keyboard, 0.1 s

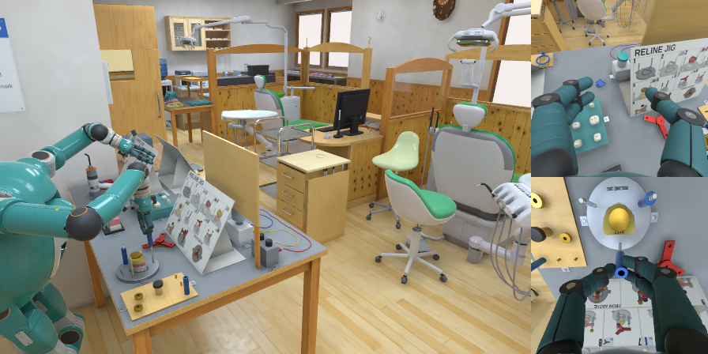R -439 655 1196, 4 100 2, -56 0 83, 6, tips 0 -12 145, 12 9 146, -12 12 146. L -519 489 1554, 80 57 18, 25 -5 -97, 73, tips 0 46 145, 12 -45 147, -12 -44 147. Base. Camera 801, 0 35 94, 100 1 0

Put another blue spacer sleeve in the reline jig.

R> f8 x6
